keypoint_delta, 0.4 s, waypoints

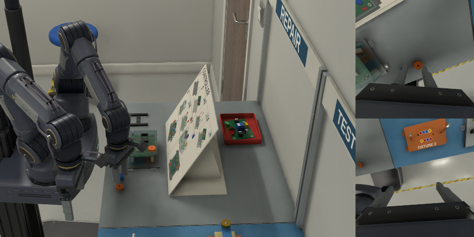R -270 937 1019, 0 100 0, -7 0 -100, 110. L -185 1101 1315, 1 100 0, -45 0 -89, 38. Base. Camera 2002, 0 55 83, 100 0 0

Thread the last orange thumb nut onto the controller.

R500500500500500500500500500 L493516493528498491471500504 B500500500
